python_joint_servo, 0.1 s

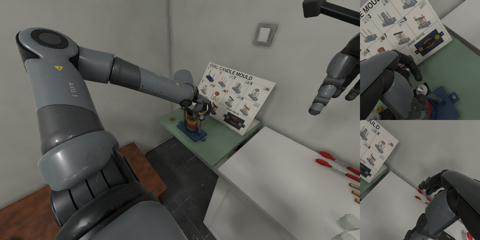R joints 113 42 -62 84 -99 98 -114, 501 69 394, 0 0 -100, 100 0 0, 96, tips 17 -13 122, 29 106 124, 6 107 125, -18 107 121. L joints 7 121 -22 124 86 -31 41, 517 406 134, -3 -3 -100, -100 0 3, 13, tips 17 -25 108, 26 -67 109, 6 -44 73, -13 -40 65. Torso joints 625. Camera 105 67 541, 49 60 -63, 77 -64 0
right.servo_j([1.971, 0.726, -1.083, 1.471, -1.724, 1.713, -1.989])
right.gripper.move(0.096)
right.move_thumb(0.017, -0.013, 0.122)
right.move_index(0.029, 0.106, 0.124)
right.move_middle(0.006, 0.107, 0.125)
right.move_ring(-0.018, 0.107, 0.121)
left.servo_j([0.118, 2.105, -0.386, 2.166, 1.499, -0.541, 0.721])
left.gripper.move(0.013)
left.move_thumb(0.017, -0.025, 0.108)
left.move_index(0.026, -0.067, 0.109)
left.move_middle(0.006, -0.044, 0.073)
left.move_ring(-0.013, -0.040, 0.065)
torso.move(0.625)

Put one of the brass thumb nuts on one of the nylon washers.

right.servo_j([1.969, 0.728, -1.083, 1.476, -1.724, 1.712, -1.987])
left.servo_j([0.146, 2.169, -0.369, 2.165, 1.620, -0.545, 0.662])
left.move_index(0.025, -0.067, 0.109)
left.move_middle(0.006, -0.044, 0.074)
left.move_ring(-0.013, -0.040, 0.066)
torso.move(0.627)
